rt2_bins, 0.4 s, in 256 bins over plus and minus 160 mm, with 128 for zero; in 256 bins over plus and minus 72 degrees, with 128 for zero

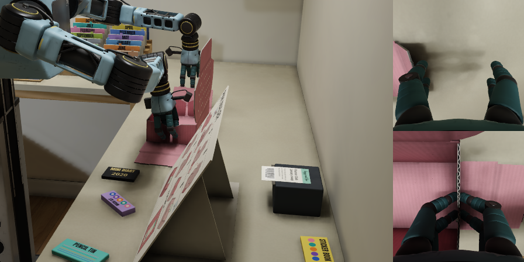R 413 9 30, 20 -3 -98, -18 -98 0, 0, tips 18 -6 131, 19 7 127, -19 7 126, -19 -6 126. L 478 431 67, 3 14 -99, 19 97 15, 112, tips 19 66 131, 19 -63 132, -19 -66 131, -19 66 131. Base. Camera 451 -1452 655, 3 92 -39, 100 -2 3

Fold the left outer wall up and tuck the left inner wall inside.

0 128 128 128 128 128 128 255 128 128 128 128 128 128 128 128 128 128 128 128 126 113 102 119 130 128 0 128 128 128 128 126 127 128 128 128 128 128 128 128 128 128
